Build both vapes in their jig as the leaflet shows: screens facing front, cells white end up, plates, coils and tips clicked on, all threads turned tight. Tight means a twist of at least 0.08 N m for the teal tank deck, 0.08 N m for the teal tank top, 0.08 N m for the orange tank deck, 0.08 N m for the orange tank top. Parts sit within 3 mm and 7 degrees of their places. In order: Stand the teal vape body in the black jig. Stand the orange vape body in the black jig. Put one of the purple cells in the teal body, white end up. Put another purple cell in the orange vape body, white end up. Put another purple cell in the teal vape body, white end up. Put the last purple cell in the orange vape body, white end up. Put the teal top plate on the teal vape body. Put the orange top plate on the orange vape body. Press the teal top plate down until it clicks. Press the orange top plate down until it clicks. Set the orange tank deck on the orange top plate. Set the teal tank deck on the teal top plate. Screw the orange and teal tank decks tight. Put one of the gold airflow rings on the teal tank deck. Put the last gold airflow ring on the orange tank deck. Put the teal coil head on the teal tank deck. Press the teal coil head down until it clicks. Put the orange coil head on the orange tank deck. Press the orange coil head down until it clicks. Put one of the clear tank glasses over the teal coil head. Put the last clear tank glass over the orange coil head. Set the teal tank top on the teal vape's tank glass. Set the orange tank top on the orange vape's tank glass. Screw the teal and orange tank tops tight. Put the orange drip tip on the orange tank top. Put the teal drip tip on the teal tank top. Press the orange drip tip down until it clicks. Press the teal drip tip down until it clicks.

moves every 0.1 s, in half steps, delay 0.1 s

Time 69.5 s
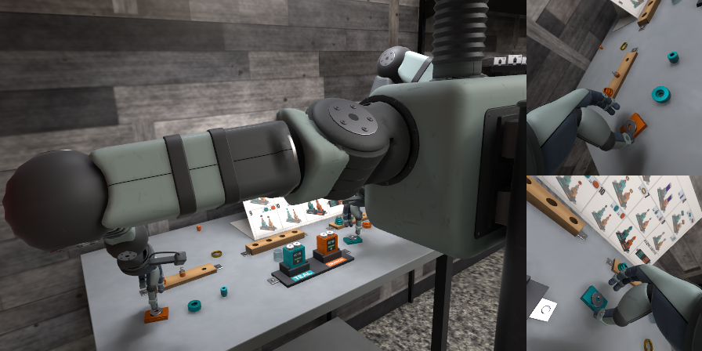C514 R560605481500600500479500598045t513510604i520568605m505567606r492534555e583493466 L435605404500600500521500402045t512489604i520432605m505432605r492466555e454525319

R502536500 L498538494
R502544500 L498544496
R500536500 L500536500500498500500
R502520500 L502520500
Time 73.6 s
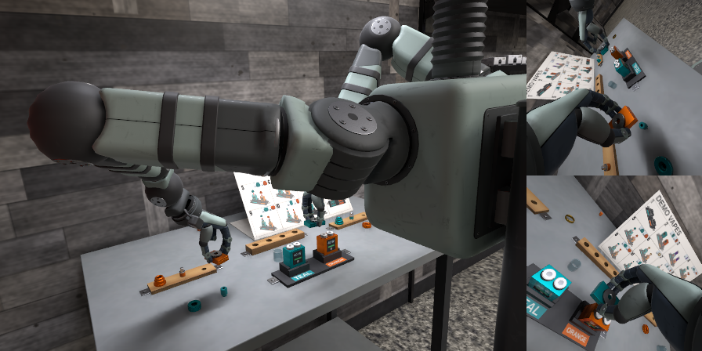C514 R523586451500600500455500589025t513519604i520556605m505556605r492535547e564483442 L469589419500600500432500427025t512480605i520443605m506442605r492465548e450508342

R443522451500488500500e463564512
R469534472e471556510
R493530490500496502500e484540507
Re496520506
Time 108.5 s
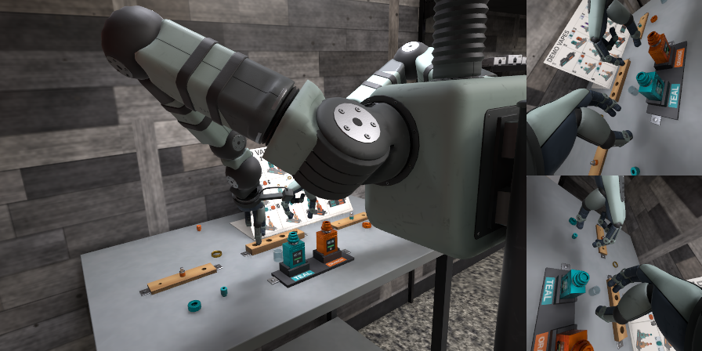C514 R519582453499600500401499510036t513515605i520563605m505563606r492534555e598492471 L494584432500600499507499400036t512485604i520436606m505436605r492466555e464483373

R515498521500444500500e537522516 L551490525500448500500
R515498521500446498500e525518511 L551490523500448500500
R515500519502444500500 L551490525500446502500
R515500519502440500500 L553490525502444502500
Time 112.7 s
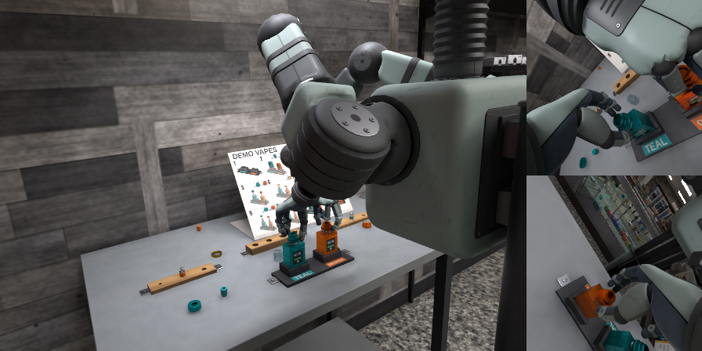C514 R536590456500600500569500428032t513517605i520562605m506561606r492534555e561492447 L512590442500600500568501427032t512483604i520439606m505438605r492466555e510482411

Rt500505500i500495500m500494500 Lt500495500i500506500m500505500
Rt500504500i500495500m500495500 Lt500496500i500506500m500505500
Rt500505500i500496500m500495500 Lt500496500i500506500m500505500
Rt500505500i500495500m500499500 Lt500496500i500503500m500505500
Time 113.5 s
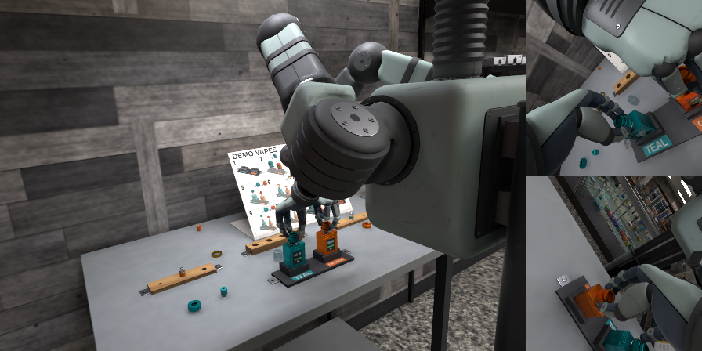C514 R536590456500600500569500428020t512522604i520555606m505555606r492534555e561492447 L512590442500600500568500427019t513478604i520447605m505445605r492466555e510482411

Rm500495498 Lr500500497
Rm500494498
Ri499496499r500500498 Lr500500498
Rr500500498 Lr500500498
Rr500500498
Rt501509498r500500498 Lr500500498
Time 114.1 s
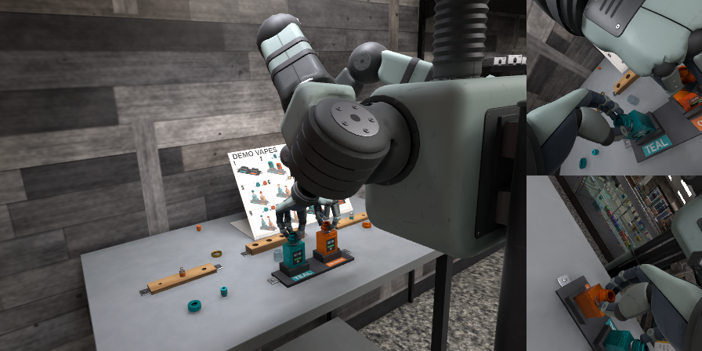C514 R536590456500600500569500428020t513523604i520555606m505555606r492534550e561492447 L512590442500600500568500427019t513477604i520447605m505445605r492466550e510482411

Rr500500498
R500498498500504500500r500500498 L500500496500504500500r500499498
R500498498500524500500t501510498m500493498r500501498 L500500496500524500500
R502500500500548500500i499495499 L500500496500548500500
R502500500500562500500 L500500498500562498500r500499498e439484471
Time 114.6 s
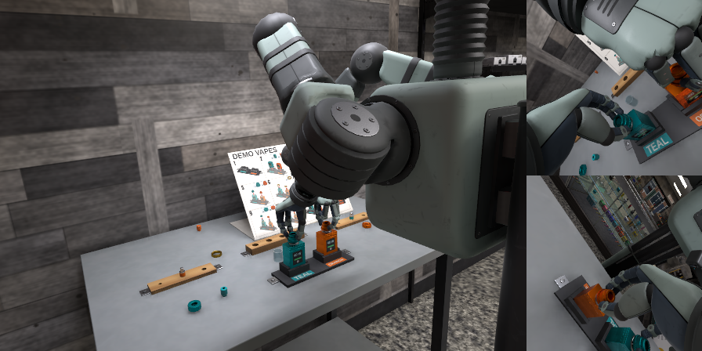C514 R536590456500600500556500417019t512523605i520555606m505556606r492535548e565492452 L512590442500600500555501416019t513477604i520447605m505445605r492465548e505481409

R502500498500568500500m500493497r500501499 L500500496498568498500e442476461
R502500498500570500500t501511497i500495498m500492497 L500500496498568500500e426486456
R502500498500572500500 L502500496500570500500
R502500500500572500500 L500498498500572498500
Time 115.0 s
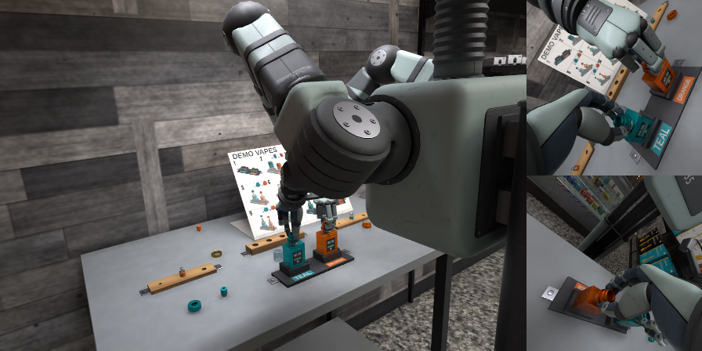C514 R536590456500600500509500400019t512523605i520554605m505556606r492536547e579493463 L512590441499600500509500400018t513477604i520447605m505445605r492464547e490478400

R502500498500574500500t502511497 L498500498500576498500
R502500498500586500500e588512541 L498500498500588498500
R504500500500596500500 L500500498500598498500
R504500500500602500500 L500500500500604498500t499490497
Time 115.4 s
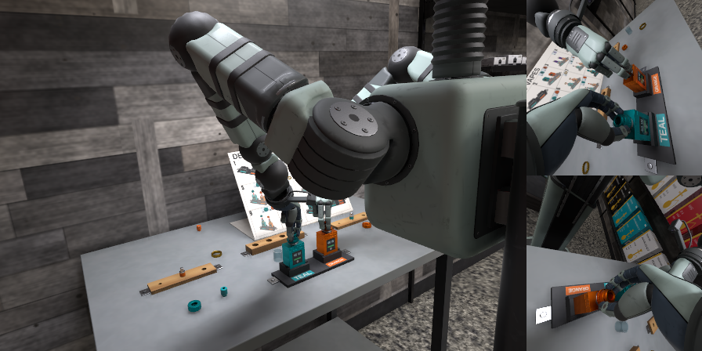C514 R536590456500600500450500413019t512523604i520554605m506556606r492536547e597494471 L511590441499600500450500413018t513477604i520447605m505445605r492464547e473484390

R504500500500604500500 L500500500500604498500
R504500500500604500500 L498498500500604498500
R504500498500602500500 L498498500500604498500
R504500498500602500500 L500500500500606498500
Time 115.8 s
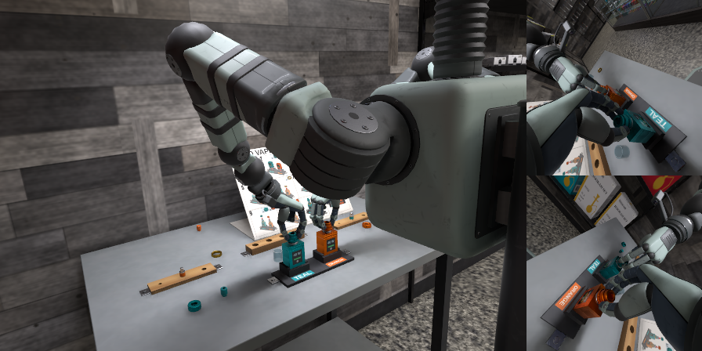C514 R536591456500600500402500480019t512523604i520554605m506556606r492536547e610494473 L511590442500600500402500480018t512477604i520447605m505445605r492464547e474487395

R504500498500600500500e482492495 L500500500500602500500
R502500498500590500500e458490492 L502500498500590500500
R502500496500580500500 L502498498500580500500
R502500496500574498500e408474469 L502498498500572500500
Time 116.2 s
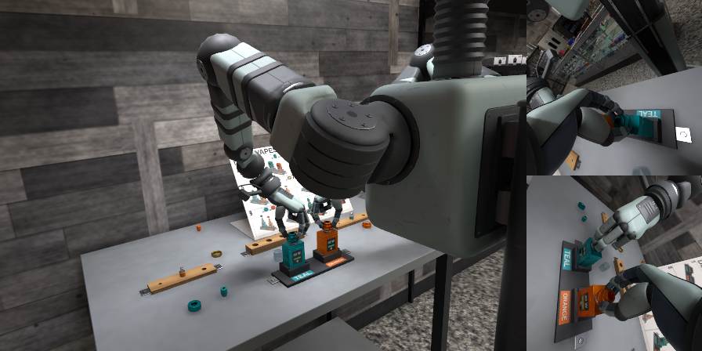C514 R536591456500600500407500536019t512523604i520554605m506556606r492536547e602491471 L511590442501600500407500537018t512477604i520447605m505445605r492464547e486490406

R500500494498572498500 L500500498500570500500
R500500494498572500500 L502500498500570500500
R500500496500574500500e385490438 L502498498500572500500
R500500496500578498500 L504498498500578500500
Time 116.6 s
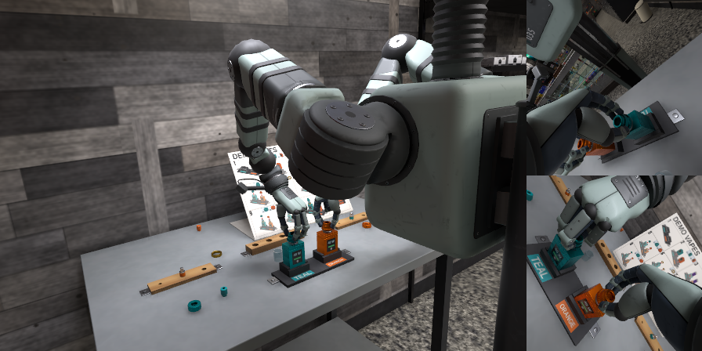C514 R536590456500600500437500578019t512523604i520554605m506556606r492536547e579486460 L511590442501600500438500578018t512477604i520447605m505445605r492464547e500491414

R500498496500568500500 L504500500500566500500
R502498496500538500500 L504498500500534500500
L502498498
hold
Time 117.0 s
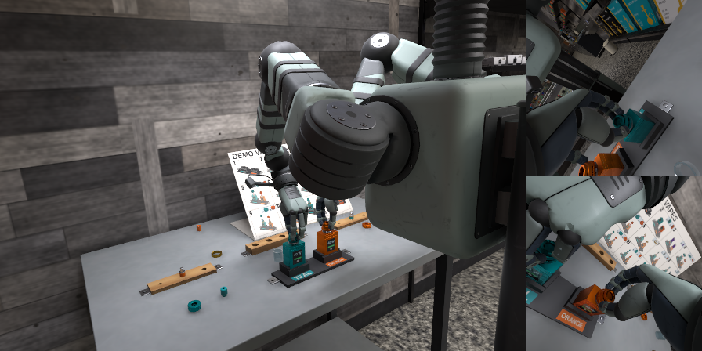C514 R536590456499600500464500593019t512523604i520554605m506556606r492536547e569487452 L512590442501600500464501593018t512477604i520447605m505445605r492464547e510492417

L500500498500500502500
hold
Rt503511497
hold
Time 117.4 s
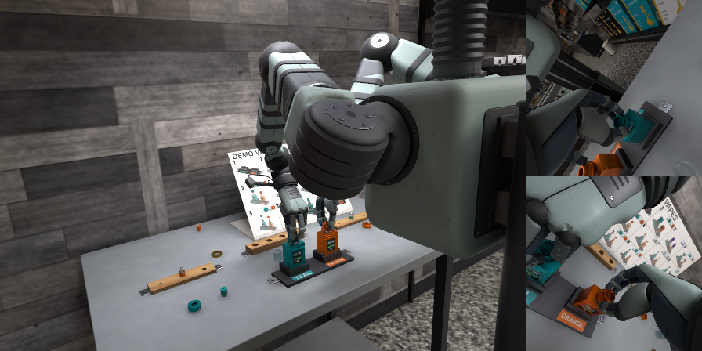C514 R536590456500600500464500593019t513523604i520554605m506556606r492536547e569487452 L511590442500600499464501593018t512477604i520447605m505445605r492464547e510492417

Rt502509498i499496499m499493497 Lt501492498i499505499m500504499
Rt500503499i499498499m500497499 Lt500497500i500502500m500501500
Rt499500500i500501500m500501500 L502498498t500501500i500499500m500499500
Rt499499500
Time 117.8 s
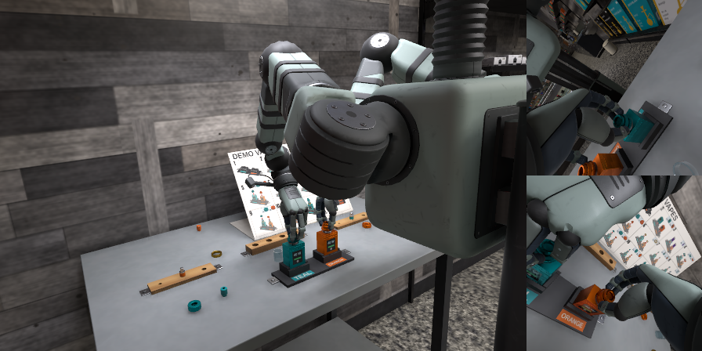C514 R536590456500600500464500593021t513522605i520556605m505556606r492536547e569487452 L512590442500600499464500593021t512478604i521446606m505444605r492464547e510492417

Ri500501500m500502500 Lt500501500m500499500
Rt499499500i500501500m500502500 Lt500501500i500499500m500499500
Rt500497500i500502500m500503500 Lt500503500i500497500m500497500
Rt500494500i500506500m500506500r500499502 Lt500506500i499492499m500494500r500501502
Rt500494500i500507500m500506500r500499504 Li499490499m500494500r500501504
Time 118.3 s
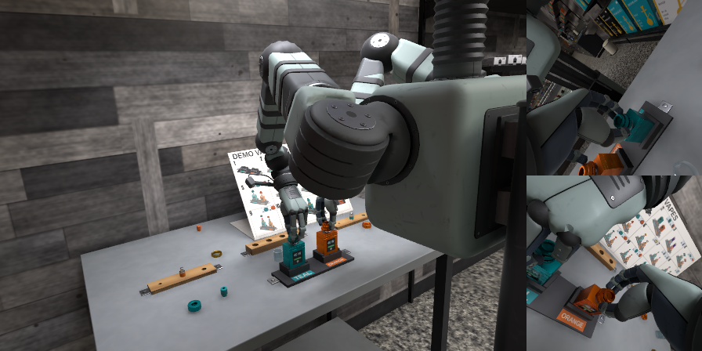C514 R536590456500600500464500593026t512520605i521558605m505559606r492536547e569487452 L512590442500600499464500593025t512480604i521443606m505441605r492464547e510492417

Ri500505500r500498505 Lt501504500i499494500r500501504
Rr500499505 L500498498i500498500r500501505
R500498498i499500500r500499505 Lr500501505
hold
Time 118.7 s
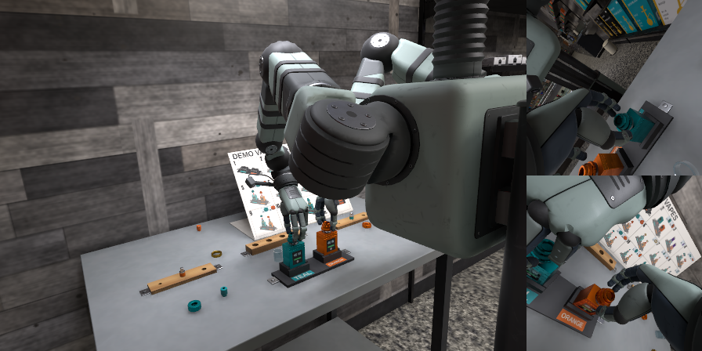C514 R536590456500600500464500593036t512515605i521564605m505564606r492534553e569487452 L512590442500600499464501593036t512485604i520436605m505436605r492466552e510492417

hold
R502500498 Lr500500501
hold
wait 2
R500498498500476500500 L500500498500476500500
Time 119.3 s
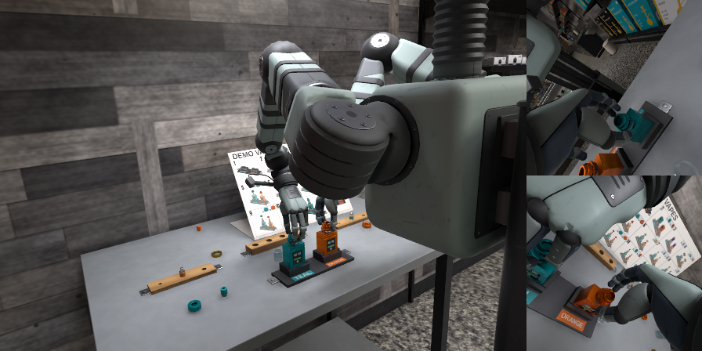C514 R536590456500600500462500593036t512515605i520563605m505564606r492533555e569487452 L512590442500600499462500593036t513485604i520436605m505436605r492466555e510492417

R500496498502450500500 L500500498500448500500
R500498500502434500500e572486544 L498500498500432500500
R502500500500426500500e580478536 L498500498500426500500
R502500498500424500500e582478530 L500500496502424500500
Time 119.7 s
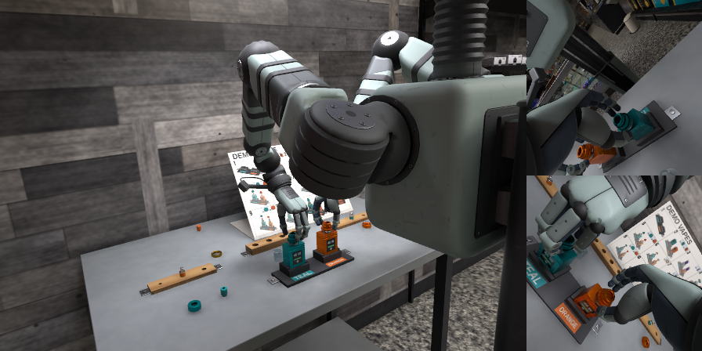C514 R536591456501600500428501569036t512515605i520563605m505564606r492533555e582484459 L511590442500600499427501569036t513485604i520436605m505436605r492466555e496491412

R502496498502422502500e575484524 L502498496502424500500
R502496498500424502500e557492517 L502498496500424500500
R500498500500416502500 L500498496500418500500
R498500498500404500500 L498498496500406500500
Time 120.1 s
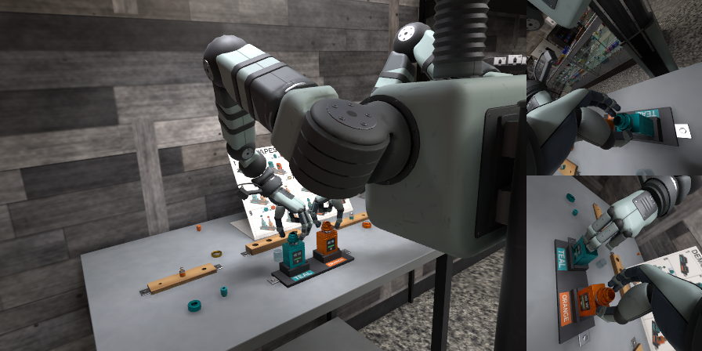C514 R536591456500600500402500520036t512515605i520563605m505564606r492533555e595482464 L511591442500600500402500518036t513485604i520436605m505436605r492466555e482489403

R500500498500398500500 L500498498500400500500
R500500498500396500500 L502498498500398502500
R500500498500396500500 L502498496500396502500
R500500498500396500500 L502498496502396500500e476492465
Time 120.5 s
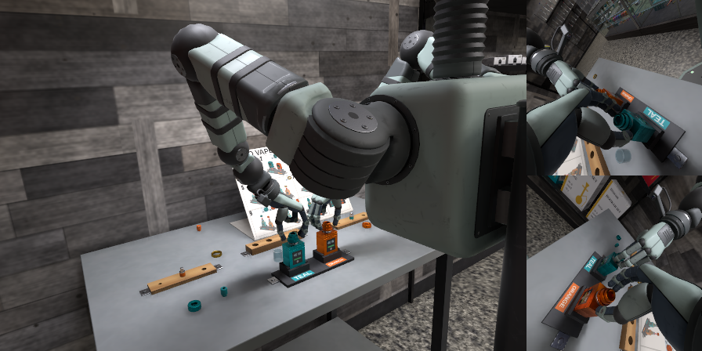C514 R536591456500600500415500448036t512515605i520563605m505564606r492533555e596486467 L511590442500600499416500446036t513485604i520436605m505436605r492466555e473486392

R500498496500396500500 L502500496502396500500
R500498496500396500500 L502498498500396502500
R502500498500402500500 L502498500500402502500e539482528
R504500498500414500500 L504498500502414502500e536496536
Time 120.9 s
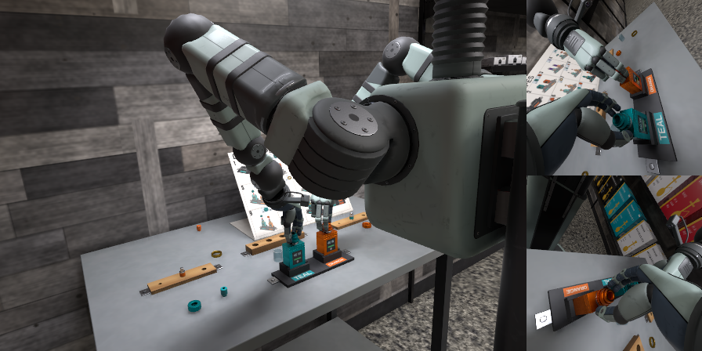C514 R536590456500600500472500404036t512515605i520563605m505564606r492533555e583489463 L511590441500600499473499404036t513485604i520436605m505436605r492466555e476482392

R502500498500422500500 L504500500500420502500e540508544
R500498498500426500500 L502500500500424502500e551514557
R500498496500426500500 L502498500502424502500e563522565
R502498496500426500500 L502496502502424502500e581520566
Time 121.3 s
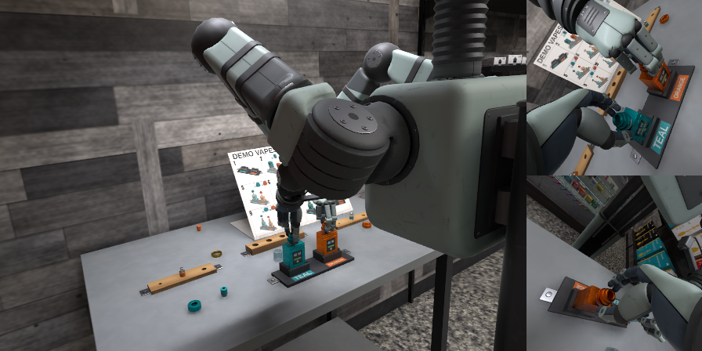C514 R536590456499600499534500406036t512515605i520563605m505564606r492533555e570492456 L512590441500600500535500406036t513485604i520436605m505436605r492466555e485485403

R502500496502422500500 L504498502500420502500
R502498498502428500500 L504500500500424502500
R502498498500456500500 L502498498502452502500
R500498498500484500500
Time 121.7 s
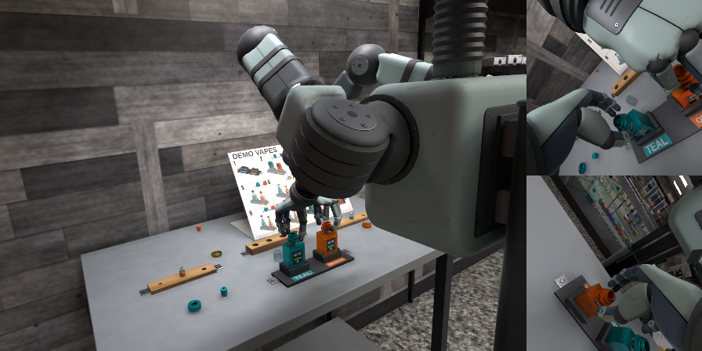C514 R536590456500600499568500427036t512515605i520563605m505564606r492533555e559493445 L512590441500600500569500428036t513485604i520436605m505436605r492466555e503486412

L500500500
hold
R502500498t500503500i500498500m500497499 Lt500498500i500502500m500502500
R502500498t500506500i500495500m500494499 L502498496t500495500i500505500m500505500
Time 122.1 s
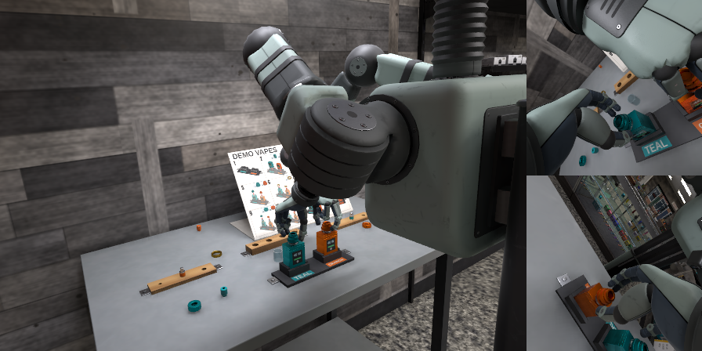C514 R536590456500600500569500427034t512516605i520562605m505563605r492533555e558493445 L512590442500600500570500429034t513484604i520437605m505437605r492466555e503486412

R502500500
Rt500505500i500495500m500495500 Lt500496500i500504500m500505500
Rt500505500i500495500m500496500 Lt500496500i500504500m500505500
Rt500505500i500495500m500496500 Li500504500m500505500
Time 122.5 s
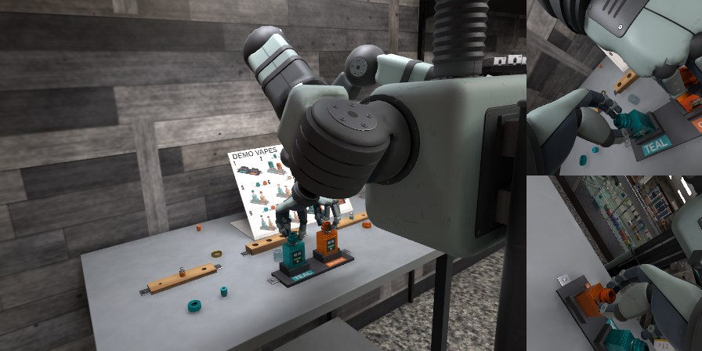C514 R536590456500600500569500427022t513522605i520557605m505557605r492533555e558493445 L512590442500600500570501429025t513480604i520442605m505443605r492466555e503486412

Rt500504500i500499500m500495500 Lt500496500i500504500m500505500
Rt500503499i500499500m500499500 Lt500496500i500504500m500499500
Rt501507498i500497499m500497499r500501499 Lt500501500i500505500
Rt501512496i499494498m500495497r500500497 Lt500497499i499501500m500503499
R502498498500506500500t501511497 L502498498500504500500t500492498i499503499m500506498r500500498
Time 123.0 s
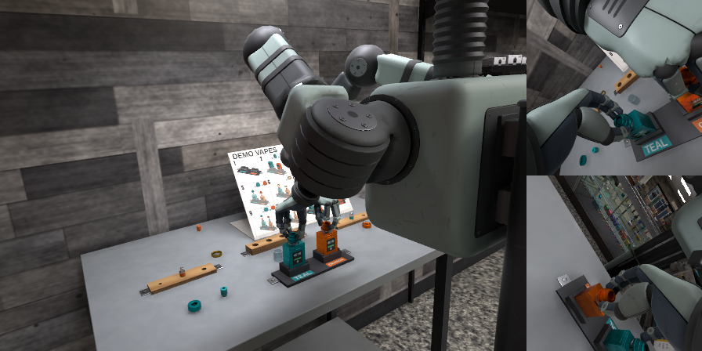C514 R536590456500600500569500427020t513524605i520556605m505557606r492534555e558494445 L512590442500600500570501429021t513479605i520446606m505443605r492466555e503486412

R502498498500528500500t501511497i499494499m499493498r500500498 L502498498500526500500t500493499i499501499m500505499
R502498498500550500500r500500498 L500500498500550500500t501493499i500502499r500500497
R502498498500564500500r500500498 L500500496500566500500t500493498i500503499e430486460
R502500498500570500500m500493497r500500498 L500500496498570500500m500505498r500500498e433478450
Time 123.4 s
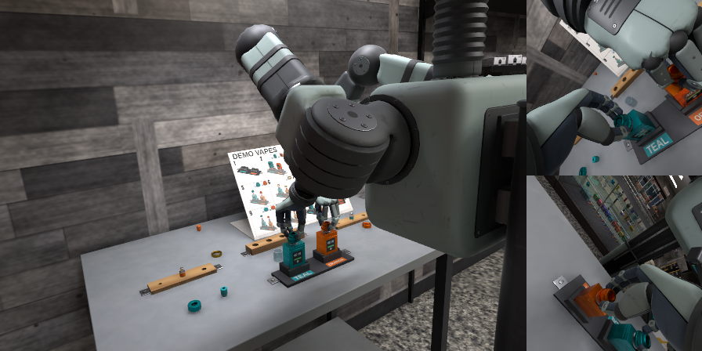C514 R536590456500600500549500413019t512524604i520555606m505556606r492534552e565493452 L512590442500600500551500414019t513477604i520445605m505445606r492466553e494484408

R502500498500572500500 L500500494498572498500t499492498i499504499r500500498e435476442
R502498500500572500500r500500498 L502500494500574498500t499491498i499505499m500506498r500500498e437484445
R502498500500572500500 L500500496500576498500t500490497r500500498e445492451
R502500498500578500500 L500500498500580498500r500500498
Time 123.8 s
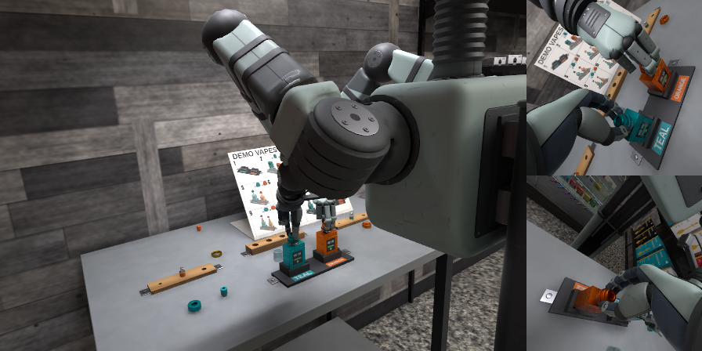C514 R536591456500600500499500400019t512524604i520555606m505557605r492534549e578491461 L512590441500600500502500400019t513477604i520446605m505445605r492466550e483480397

R502500498500586500500r500501499 L500500500500590498500r500499498
R502498498500596500500 L498500500500598498500t499491498i499505498
R502500498500600500500 L498500498500602498500
R502500500500602500500r500501499e563490515 L500500498500604498500r500499499
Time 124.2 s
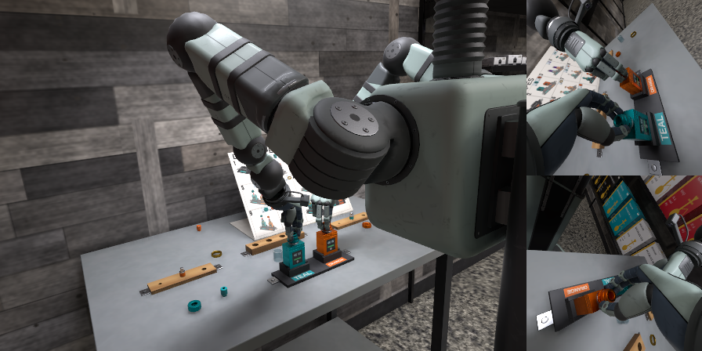C514 R536591456500600500438500421019t512524604i520555606m505556605r492535548e592487466 L511590442500600500440500420018t513476604i520446605m505445605r492465548e473484391

R504498500500602500500 L500500500500604500500
R502498500500602500500 L498500500500604500500
R502498500500602500500 L498500500500604498500
R502498498500600500500 L500500500500602498500
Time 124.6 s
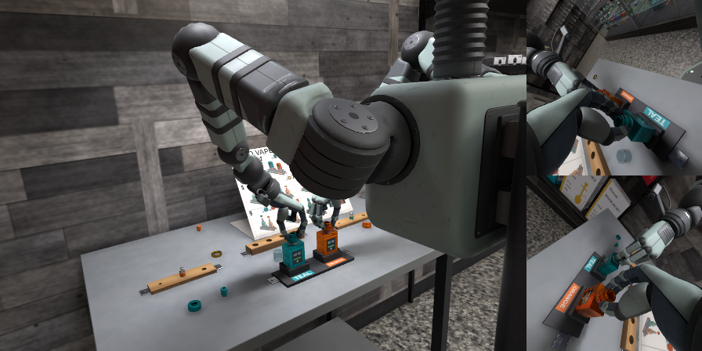C514 R536591456500600499401500484019t512524604i520555606m505556605r492535547e599484466 L511590442500600500402500482019t513477604i520446605m505445605r492465547e478488399

R500498498502592500500e455486478 L500500498500594500500
R500498498502586500500e449498483 L500500498500586500500
R500498496500582500500e441510485 L502500498500582500500
R500498496500578500500e427518480 L502500498500578500500
